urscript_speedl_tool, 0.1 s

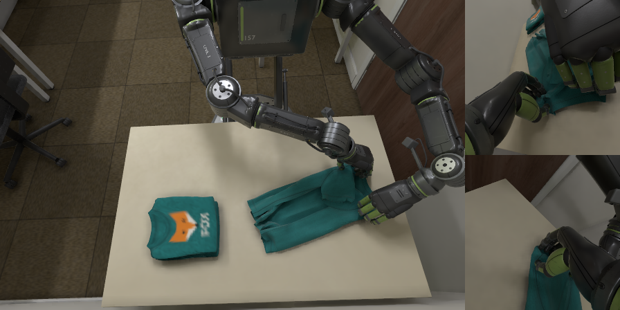R 328 763 322, 1 100 -9, 100 -1 7, 25, tips 15 30 123, 21 68 125, 4 70 125, -13 68 122, -27 71 109. L 367 765 199, -5 100 -4, 94 6 35, 23, tips 16 -31 122, 21 -69 124, 4 -70 124, -13 -69 122, -28 -71 110. Base. Camera 780, -4 90 44, 100 4 0

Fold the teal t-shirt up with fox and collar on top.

speedl(in_tool([0.000, 0.000, 0.000, 0.00, 0.00, 0.00]), a=5) # right
rq_move(241) # right
set_thumb([-0.007, -0.036, 0.026]) # right
set_index([0.000, 0.020, 0.013]) # right
set_middle([0.000, 0.000, 0.000]) # right
set_ring([0.000, -0.011, 0.000]) # right
set_little([0.002, -0.021, 0.000]) # right
speedl(in_tool([0.000, 0.000, 0.000, 0.00, 0.00, 0.00]), a=5) # left
rq_move(254) # left
set_thumb([-0.003, 0.014, 0.012]) # left
set_index([0.000, 0.000, 0.000]) # left
set_middle([0.000, 0.000, 0.000]) # left
set_ring([0.000, 0.027, 0.000]) # left
set_little([0.000, 0.019, 0.000]) # left
set_base([0.000, 0.000, 0.00])
